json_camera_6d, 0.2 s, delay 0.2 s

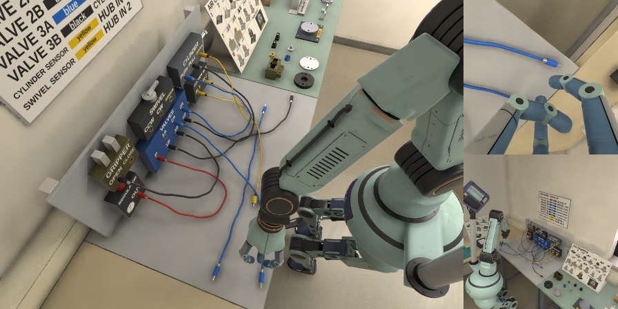R 72 262 666, -8 76 65, -20 63 -75, 31, tips 0 28 103, 19 11 147, -18 11 147. Base. Camera 787, 1 -51 -86
{"arm": {"position": [0.072, 0.262, 0.666], "rotation": [0.976, 0.193, -0.100, -0.201, 0.625, -0.754], "gripper": 0.031, "thumb": [0.000, 0.028, 0.103], "index": [0.019, 0.011, 0.147], "middle": [-0.018, 0.011, 0.147]}, "base": [0.000, 0.000, 0.000]}

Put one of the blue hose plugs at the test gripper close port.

{"arm": {"position": [0.087, 0.297, 0.669], "rotation": [0.990, 0.127, -0.060, -0.128, 0.637, -0.760], "gripper": 0.031, "thumb": [0.000, 0.028, 0.103], "index": [0.018, 0.011, 0.147], "middle": [-0.019, 0.012, 0.146]}, "base": [0.000, 0.000, 0.000]}
